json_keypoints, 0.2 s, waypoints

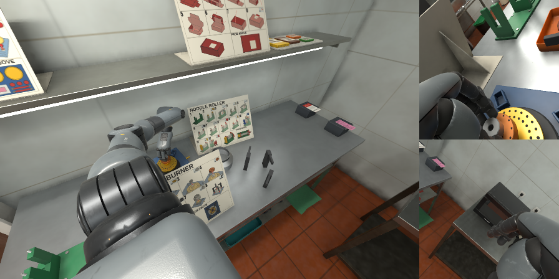R 510 -330 586, 0 0 -100, 100 0 0, 96, tips 17 -13 122, 29 106 123, 6 107 125, -18 107 121. L 234 672 121, -1 0 -100, 60 80 -1, 24, tips 18 -27 123, 25 -67 125, 6 -67 125, -14 -43 56. Base. Head 54 43. Camera 98 67 768, 43 60 -68, 81 -58 0
{"right": {"points": [509.9, -330.2, 706.2, 452.0, -330.2, 586.1, 568.0, -330.1, 586.2], "thumb": [16.8, -12.7, 121.9], "index": [29.1, 106.0, 123.5], "middle": [5.6, 107.0, 124.6], "ring": [-18.0, 106.8, 121.1]}, "left": {"points": [235.2, 671.4, 241.4, 246.6, 689.1, 121.3, 220.5, 654.1, 121.6], "thumb": [17.5, -26.5, 123.4], "index": [25.3, -66.8, 125.2], "middle": [5.6, -66.6, 125.1], "ring": [-13.5, -42.5, 56.4]}, "base": [0.0, 0.0, 0.000], "head": [0.951, 0.749]}

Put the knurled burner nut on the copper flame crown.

{"right": {"points": [510.6, -330.0, 706.0, 452.6, -330.1, 585.9, 568.6, -330.0, 586.0]}, "left": {"points": [235.9, 671.2, 240.8, 248.4, 695.2, 120.8, 222.2, 648.6, 120.7], "thumb": [17.5, -20.8, 123.4], "index": [25.8, -72.4, 124.2], "middle": [5.6, -72.7, 124.1], "ring": [-13.5, -41.5, 59.9]}}
